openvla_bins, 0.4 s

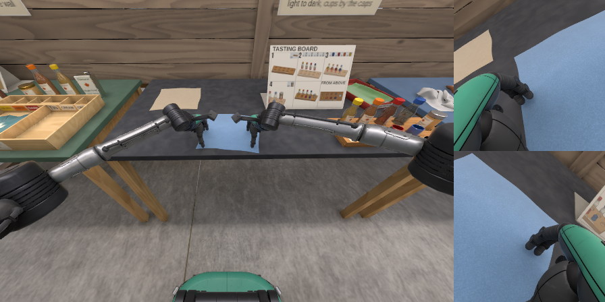R 104 -64 650, -6 60 79, 0 -80 61, 80, tips 14 -2 124, 24 92 125, 6 92 125, -10 40 66, -21 39 60. L -98 -67 652, 17 59 79, 0 80 -60, 82, tips 14 5 124, 24 -92 126, 6 -92 125, -10 -40 66, -22 -39 60. Base. Head 0 38. Camera 449, 0 -69 -73

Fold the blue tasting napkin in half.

128 128 128 128 128 128 205 129 131 128 128 128 128 128 128 128 128 128 128 128 128 128 128 128 128 128 128 128 202 129 122 129 128 128 128 128 128 128 128 128 128 128 128 128 102 128 128 128 128
